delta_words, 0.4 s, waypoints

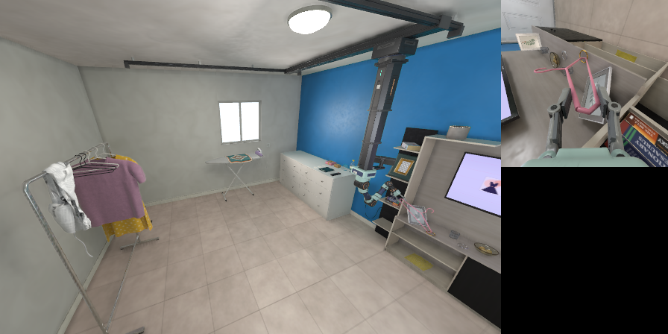R 1766 1107 1691, 43 66 -62, -39 75 53, 44. Base. Camera 1938, -1 36 93, 100 2 0

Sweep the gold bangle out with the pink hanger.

R left 5 up 15 away 6 tipnear 2 tipright 2 close 9 B500500500
